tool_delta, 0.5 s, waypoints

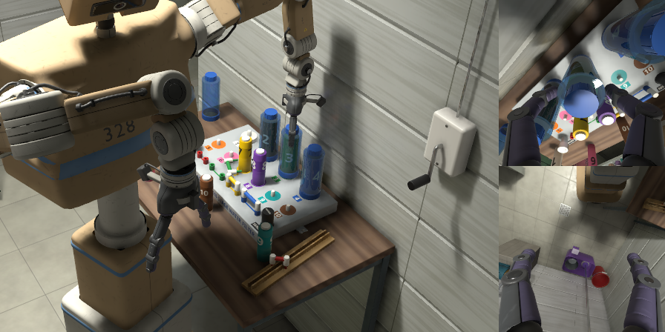R -91 905 942, 0 100 0, 61 0 80, 126, tips 0 -74 146, 0 74 147. L 172 1221 1742, 0 100 0, -9 0 -100, 63, tips 0 40 146, 0 -40 147. Base. Camera 1410, 2 61 79, 100 -4 0

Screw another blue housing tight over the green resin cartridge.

R500500500500500500500 L500499500500500369502t500501500i500500500 B500500500
